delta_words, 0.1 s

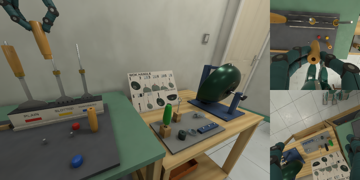R 296 -172 129, 0 100 -1, -100 0 0, 126, tips 0 -75 146, 12 74 147, -12 74 147. L -281 -82 308, 0 100 0, 93 0 37, 17, tips 0 17 145, 12 -16 146, -12 -17 146. Base. Camera 282, 0 35 94, 100 0 0

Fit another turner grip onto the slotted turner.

R right 0i500500500m500500500 L left 17 up 42 away 21 tipaway 0 close 15t500486494i500511496m500512496 B500500500
